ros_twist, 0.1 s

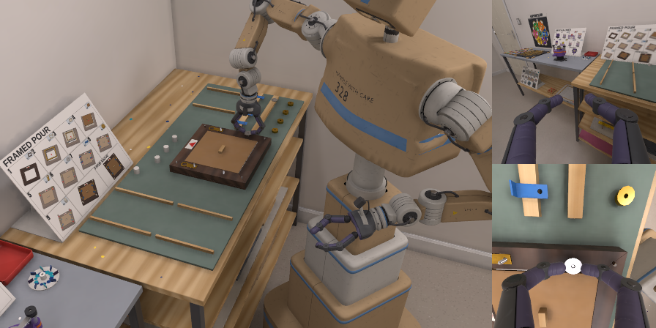R 161 -478 851, 0 0 -100, -65 76 0, 20, tips 0 -20 131, 0 17 131. L 330 179 969, 91 -33 -27, -34 -94 0, 34, tips 0 25 146, 0 -25 146. Base. Camera 968 905 1937, -40 -69 -61, -87 50 1

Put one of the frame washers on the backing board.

right_twist: {linear: {x: -0.001, y: -0.003, z: -0.015}, angular: {x: 0.00, y: 0.00, z: 0.00}}
right_gripper: {position: 0.006}
right_thumb: {thumb_x: 0.000, thumb_y: 0.000, thumb_z: 0.000}
right_index: {index_x: 0.000, index_y: 0.000, index_z: 0.000}
left_twist: {linear: {x: 0.000, y: 0.000, z: 0.000}, angular: {x: 0.00, y: 0.00, z: 0.00}}
left_gripper: {position: 0.034}
left_thumb: {thumb_x: 0.000, thumb_y: 0.000, thumb_z: 0.000}
left_index: {index_x: 0.000, index_y: 0.000, index_z: 0.000}
cmd_vel: {linear: {x: 0.000, y: 0.000}, angular: {z: 0.00}}
